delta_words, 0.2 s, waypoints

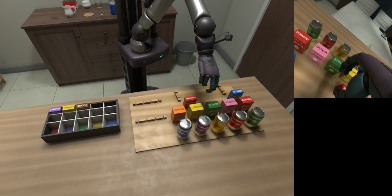R 253 493 516, 1 100 0, 17 0 -99, 40, tips 15 19 124, 24 74 125, 6 74 125, -10 40 66, -21 39 60. Base. Camera 623, -2 74 67, 100 3 0

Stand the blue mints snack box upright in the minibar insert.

R right 76 down 1 away 8 tipaway 0 open 1t500499500i500500500m500501500r500500500l500500500
